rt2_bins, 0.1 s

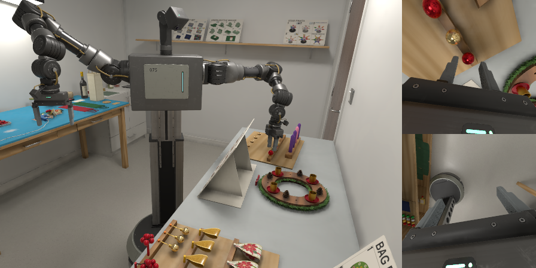R 345 -452 314, 0 0 -100, 0 -100 0, 110. L 157 585 86, 0 0 -100, 99 12 0, 44. Base. Camera 1397 -43 645, -92 16 -35, 16 99 3

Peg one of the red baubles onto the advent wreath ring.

0 128 128 128 128 128 128 0 128 128 121 128 128 128 153 128 128 128
